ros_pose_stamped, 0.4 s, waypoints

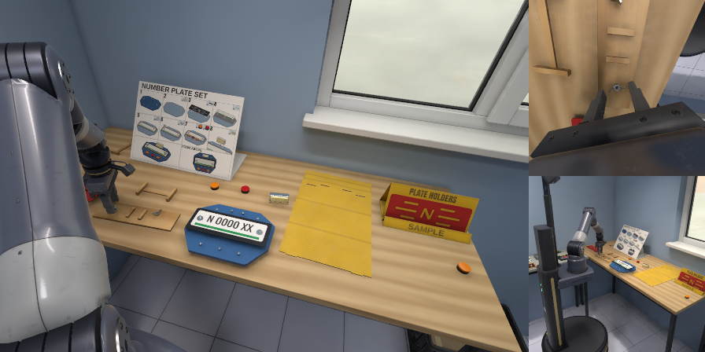R 485 350 839, 0 0 -100, -90 -44 0, 43. Base. Camera 3 -216 1426, 78 17 -60, 25 -97 5
pose: {position: {x: 0.4847, y: 0.3497, z: 0.8393}, orientation: {x: -0.848, y: 0.531, z: 0.000, w: 0.002}}
gripper: {position: 0.0426}
base: {forward: 0.0000, left: 0.0000, turn_left: 0.000}

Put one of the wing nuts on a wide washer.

pose: {position: {x: 0.4845, y: 0.3497, z: 0.8298}, orientation: {x: -0.848, y: 0.530, z: 0.000, w: 0.002}}
